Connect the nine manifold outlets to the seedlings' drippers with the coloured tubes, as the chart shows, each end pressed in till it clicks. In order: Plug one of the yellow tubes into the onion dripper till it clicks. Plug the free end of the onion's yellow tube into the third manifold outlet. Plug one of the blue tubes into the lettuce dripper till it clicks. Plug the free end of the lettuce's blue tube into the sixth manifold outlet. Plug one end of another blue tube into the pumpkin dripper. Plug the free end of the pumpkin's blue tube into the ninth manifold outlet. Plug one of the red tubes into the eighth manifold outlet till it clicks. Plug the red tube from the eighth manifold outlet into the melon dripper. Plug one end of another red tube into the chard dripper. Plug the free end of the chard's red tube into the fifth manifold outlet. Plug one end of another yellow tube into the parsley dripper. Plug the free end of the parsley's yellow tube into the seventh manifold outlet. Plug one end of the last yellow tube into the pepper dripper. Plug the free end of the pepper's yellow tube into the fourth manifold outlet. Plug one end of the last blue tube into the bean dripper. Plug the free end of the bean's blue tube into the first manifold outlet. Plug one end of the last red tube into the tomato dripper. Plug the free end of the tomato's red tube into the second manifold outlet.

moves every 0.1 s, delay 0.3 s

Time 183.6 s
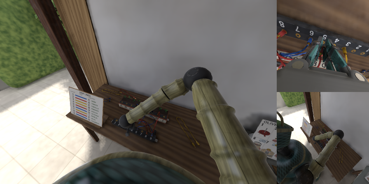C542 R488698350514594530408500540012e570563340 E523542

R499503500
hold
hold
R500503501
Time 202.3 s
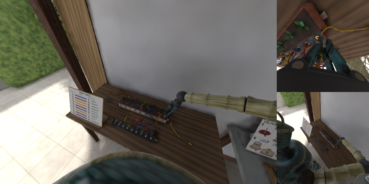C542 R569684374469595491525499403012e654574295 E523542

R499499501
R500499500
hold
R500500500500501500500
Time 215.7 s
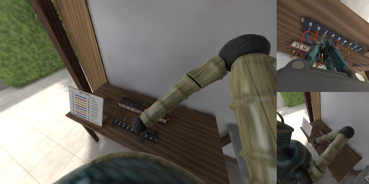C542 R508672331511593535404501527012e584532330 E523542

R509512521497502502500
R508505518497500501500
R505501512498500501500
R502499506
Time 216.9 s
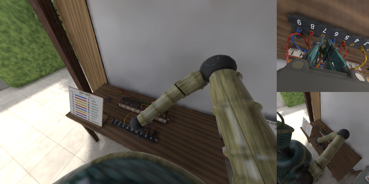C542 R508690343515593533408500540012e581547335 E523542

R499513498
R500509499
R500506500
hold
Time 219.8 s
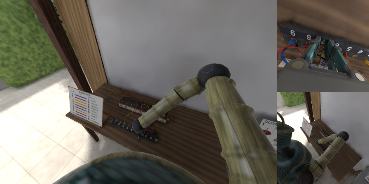C542 R508701341511596524408500540024e583557337 E523542

R497472494
R497467493
R497464492
R500459491498500500500e510468488
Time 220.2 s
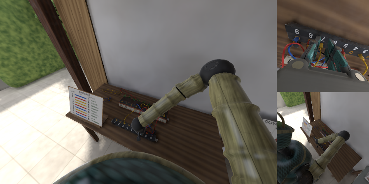C542 R507693339510596525408500540024e583552336 E523542

R504453491496500501500e519464483
R512450493494500502500e531461476
R520450495490500504500e544464469
R526450498488500505500e556471464
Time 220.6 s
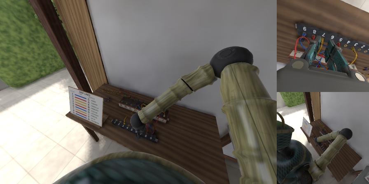C542 R507677335510597523408500540024e586539332 E523542

R530451500486500506500e562481461
R533452501485500506500e563492460
R534453502485500506500e560500461
R533453501485500506500e555505463
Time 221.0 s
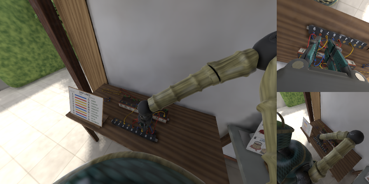C542 R516655334504599509408500540024e604523319 E523542

R533453501485500506500e548508465
R532456501485500506500e540508468
R530459502486500506500e531508473
R525465502488500505500e523506479
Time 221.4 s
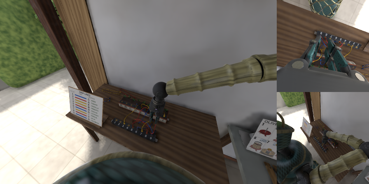C542 R530634334495599488408500540024e629522302 E523542

R520471501490500503500e516505485
R515480501492500502500
R509488502495500501500
R505494501497500501500
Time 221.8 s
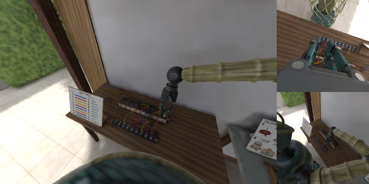C542 R542617334486595470408499540024e644524289 E523542

hold
hold
hold
hold
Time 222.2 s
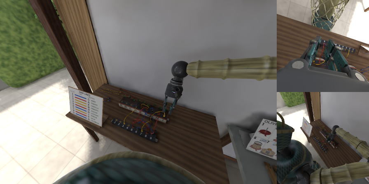C542 R545612335484592464408499540024e647525286 E523542

hold
B500500497
B500500490
B500500482
B500500475
R501499499 B500500469
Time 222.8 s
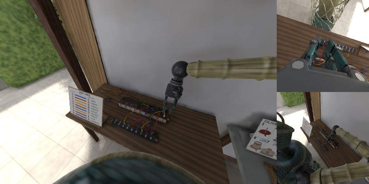C542 R545612335484592464408500540024e647525286 E523542

B500500462
B500500456
R500500499 B500500449
B500500444
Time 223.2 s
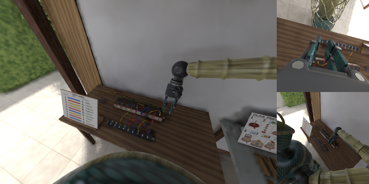C542 R546612335484592464408500540024e647525286 E523542

B500500439
B501500434
B501500429
R500500500 B500500425
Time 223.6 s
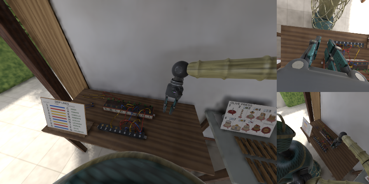C542 R546612334484592464408500540024e647525286 E523542

B500500422
B500500420
B500500418
R500500500 B500500417
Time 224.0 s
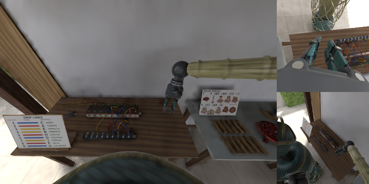C542 R546612334484592464408500540024e647525285 E523542

B500500416
B500500416
B501500417
B501500418
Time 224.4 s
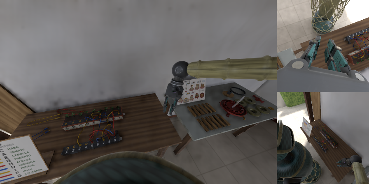C542 R546612334484592464408500540024e647525285 E523542

B500500419
B500500422
R499499499 B500500425
B500500429
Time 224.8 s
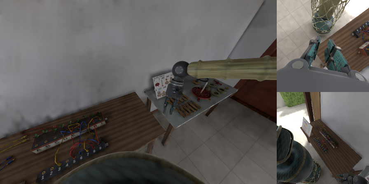C542 R546612334484592464408500540024e647525285 E523542

B500500433
B500500437
R499500500 B500500442
B500500448
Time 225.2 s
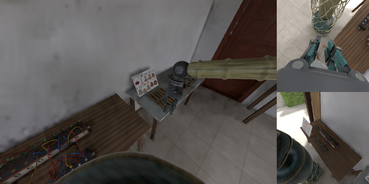C542 R546612334484592464408500540024e647525286 E523542

B500500454
R498500501 B501500461
B501500468
B500500474
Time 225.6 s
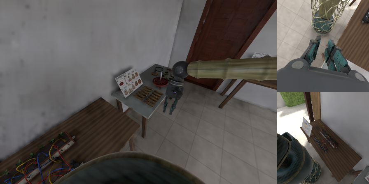C542 R546612334484592464408499540024e647525286 E523542

B500500481
B500500488
R498500501
R498500501 B497500499
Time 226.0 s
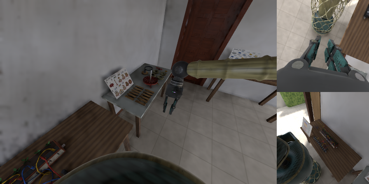C542 R546612334484592464408500540024e647525286 E523542

B492500500
B487500501
B482500502
B476500502
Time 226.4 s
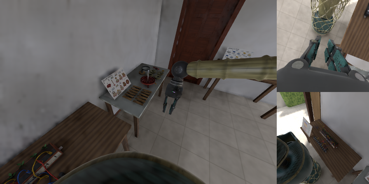C542 R545612335484592464408500540024e647525286 E523542

B471500501
B466500501
B461500501
B456500501
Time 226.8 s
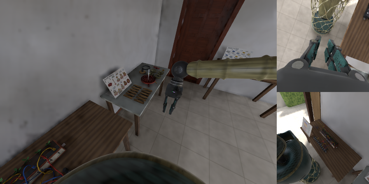C542 R545612334484592464408500540024e647525286 E523542

B451500501
B447500501
B444500501
B440500501
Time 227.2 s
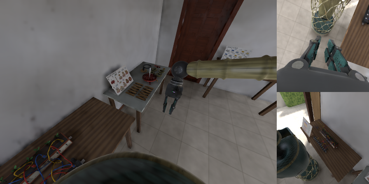C542 R545612335484592464408500540024e647525286 E523542

B437500500
B434500500
B432500501
B430500501
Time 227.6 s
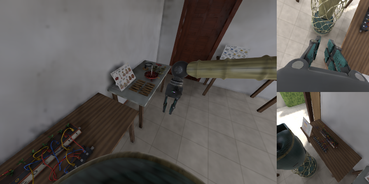C542 R545612335484592464408500540024e647525286 E523542

B428500500
B427500500
B426500501
B425500501
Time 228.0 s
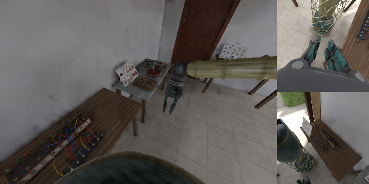C542 R545612335484592464408500540024e647525286 E523542

B426500501
B426500500
B427500500
B429500501
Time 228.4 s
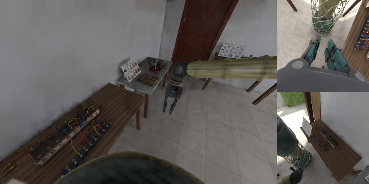C542 R545612335484592464408500540024e647525286 E523542

B430500501
B432500500
B435500500
B437500501
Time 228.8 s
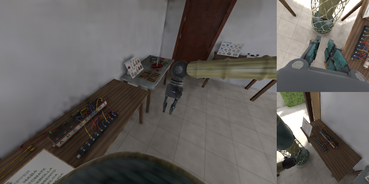C542 R545612335484592464408500540024e647525286 E523542

B440500501
B444500500
B449500500
B453500500
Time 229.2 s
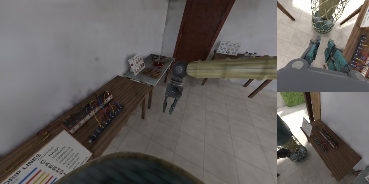C542 R545612335484592464408500540024e647525286 E523542

B457500500
B461500501
B466500501
B471500500
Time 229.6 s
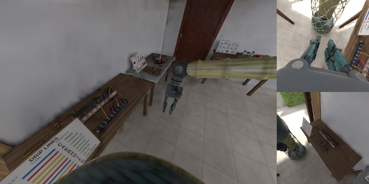C542 R545612335484592464408500540024e647525286 E523542

B477500500
B483500500
B488500500
B493500500
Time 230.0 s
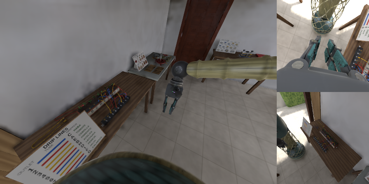C542 R545612335484592464408500540024e647525286 E523542

B498500501
B500500504
B500500511
B500500519
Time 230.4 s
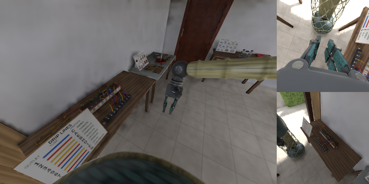C542 R545612335484592464408500540024e647525286 E523542

B500500526
B500500532
R499500501 B501500538
B501500544
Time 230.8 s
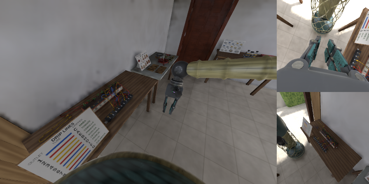C542 R545612335484592464408500540024e647525286 E523542

B500500550
B500500556
R498500500 B500500561
B500500566
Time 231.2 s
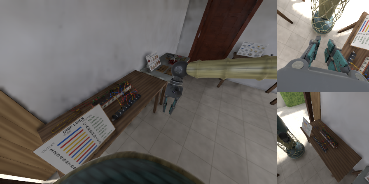C542 R545612335484592464408500540024e647525286 E523542

B500500570
B500500573
B500500576
B500500579
